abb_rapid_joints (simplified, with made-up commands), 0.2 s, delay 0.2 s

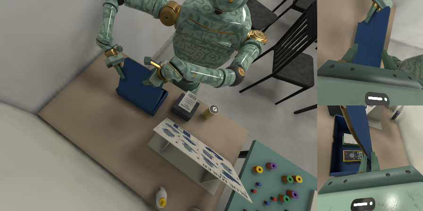R joints 20 94 -21 109 152 -49 -92, 474 -354 176, 46 68 -57, 84 -12 54, 7. L joints 106 -10 -69 55 136 -99 -1, 487 -187 304, -14 -56 -82, -98 17 6, 69. Torso joints 299. Base. Camera 828 -41 897, -35 -8 -93, -38 92 7
T_ROB_R: MoveAbsJ [20.2,93.9,-21.2,108.9,152.2,-49.2,-92.2], v10, fine, tool0;
T_ROB_R: g_MoveTo 7.4;
T_ROB_L: MoveAbsJ [105.9,-9.8,-69.3,54.6,136.4,-98.6,-1.5], v10, fine, tool0;
T_ROB_L: g_MoveTo 68.8;
Set_torso [299.1];
Set_base [0.0,0.0,0.0];

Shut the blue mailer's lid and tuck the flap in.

T_ROB_R: MoveAbsJ [20.1,93.5,-20.8,108.9,151.4,-49.3,-91.5], v10, fine, tool0;
T_ROB_R: g_MoveTo 7.9;
T_ROB_L: MoveAbsJ [105.0,-20.2,-68.3,43.6,131.9,-94.2,-5.9], v300, fine, tool0;
